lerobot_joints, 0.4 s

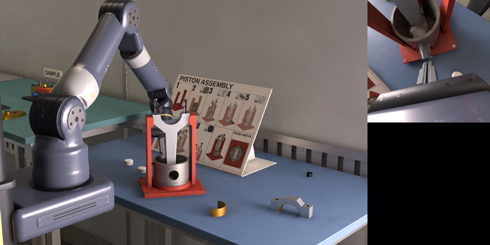R joints -16 56 77 -19 72 151, 486 53 60, -29 -41 -87, -82 57 1, 2. Torso joints 523. Base. Camera -734 -1214 624, 69 68 -25, 70 -72 0
{"j1.pos": -16.3, "j2.pos": 56.0, "j3.pos": 77.2, "j4.pos": -19.0, "j5.pos": 71.9, "j6.pos": 151.0, "grip.pos": 2, "t1.pos": 522.8, "forward.pos": 0.0, "left.pos": 0.0, "turn_left.pos": 0.0}

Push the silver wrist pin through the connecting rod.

{"j1.pos": -15.1, "j2.pos": 54.7, "j3.pos": 80.1, "j4.pos": -19.7, "j5.pos": 70.1, "j6.pos": 150.6, "grip.pos": 5, "t1.pos": 522.8, "forward.pos": 0.1, "left.pos": -0.1, "turn_left.pos": 0.0}
